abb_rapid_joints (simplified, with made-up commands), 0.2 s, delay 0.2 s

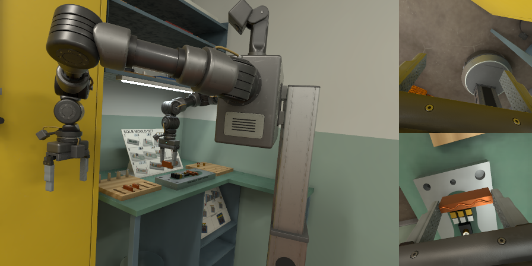R joints 91 37 -111 103 -70 -4 -98, 503 -276 126, 1 0 -100, 96 -28 1, 73. L joints 101 45 -119 99 -68 5 143, 519 362 170, 0 0 -100, 0 -100 0, 110. Torso joints 872. Base. Camera -79 934 409, 32 -94 -9, -94 -33 8
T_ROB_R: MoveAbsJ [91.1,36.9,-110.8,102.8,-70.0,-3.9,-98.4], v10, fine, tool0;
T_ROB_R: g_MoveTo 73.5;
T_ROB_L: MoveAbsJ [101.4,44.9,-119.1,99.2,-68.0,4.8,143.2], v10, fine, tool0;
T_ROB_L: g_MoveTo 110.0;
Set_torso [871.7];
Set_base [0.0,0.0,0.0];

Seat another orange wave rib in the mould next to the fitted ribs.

T_ROB_R: MoveAbsJ [93.0,51.2,-111.9,109.4,-70.8,-4.8,-106.5], v300, fine, tool0;
T_ROB_R: g_MoveTo 63.6;
T_ROB_L: MoveAbsJ [101.5,45.0,-119.0,99.5,-68.1,4.7,143.3], v10, fine, tool0;
